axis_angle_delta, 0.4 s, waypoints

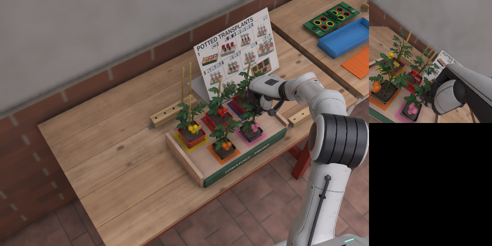R 653 -228 1003, 7 1 -100, 97 24 7, 0, tips 22 52 177, 23 75 179, 9 63 89, -15 61 79, -31 59 72. Base. Camera -43 339 2119, 54 -22 -82, -37 -93 0

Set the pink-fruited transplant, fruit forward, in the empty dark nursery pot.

position: 0.0 0.0 -0.7; rotation: 0.01 0.10 0.99 1.1; thumb: 0.0 0.6 -0.2; index: 0.1 -0.5 -0.1; middle: 0.0 -0.1 0.0; ring: 0.0 0.1 0.0; little: 0.1 0.0 0.0
base: 0.0 0.0 0.0
